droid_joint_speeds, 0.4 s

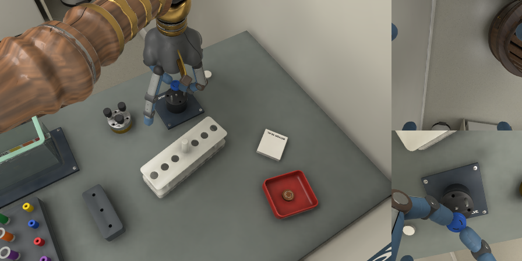R joints 39 100 -100 112 96 -77 -82, 623 -123 91, 0 -1 -100, -90 45 -1, 20, tips 0 -20 163, 116 0 176, 0 19 163, -117 0 177. L joints -103 -66 103 136 82 -115 144, 467 357 109, 0 -1 -100, 0 -100 1, 195, tips 0 110 179, 110 0 179, 0 -110 179, -110 0 179. Torso joints 263. Base. Camera 688 -595 688, -1 50 -86, 100 6 2

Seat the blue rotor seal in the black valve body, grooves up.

[0.00, -0.01, -0.01, 0.00, -0.01, 0.01, -0.01, 0.97, 0.000, 0.000, 0.000, 0.000, 0.000, 0.000, 0.000, 0.000, 0.000, 0.000, 0.000, 0.000, 0.00, 0.00, 0.00, 0.00, 0.00, 0.00, 0.00, 0.00, 0.000, 0.000, 0.000, 0.000, 0.000, 0.000, 0.000, 0.000, 0.000, 0.000, 0.000, 0.000, 0.000, 0.000, 0.000, 0.000]
